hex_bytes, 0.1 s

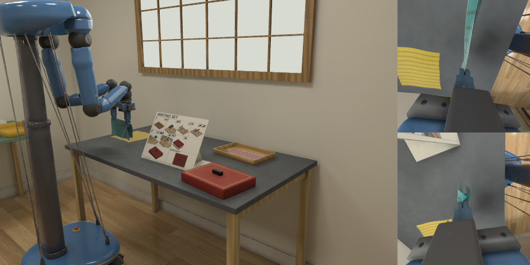R -460 453 2096, 0 100 0, -73 0 -68, 2. L -579 452 2223, -1 100 0, -73 0 -68, 2. Base. Camera 654, 0 25 97, 100 2 0

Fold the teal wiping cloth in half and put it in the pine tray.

800800800800800800FD0800800800800800800FFF800800800
